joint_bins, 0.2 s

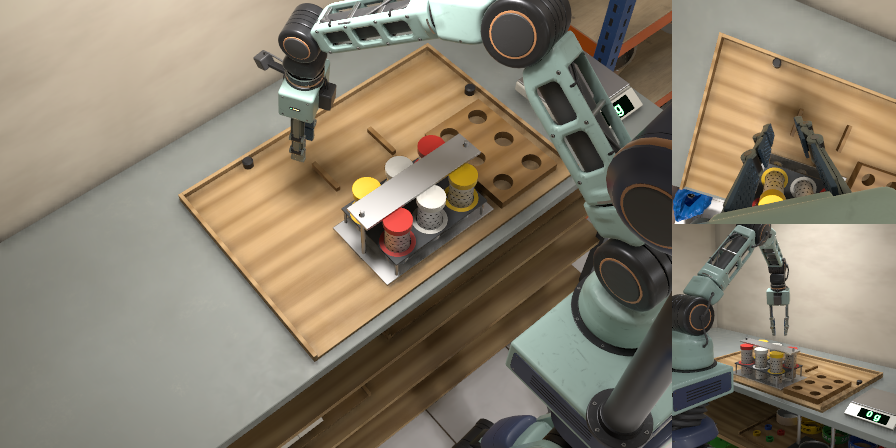R joints 2 43 27 79 -22 55 -5, 625 153 149, 12 3 -99, 56 -83 4, 38. Torso joints 403. Base. Camera -191 656 1286, 46 -32 -83, -62 -78 -5

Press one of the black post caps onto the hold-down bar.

116 141 118 107 130 129 155 71 128 128 128 128
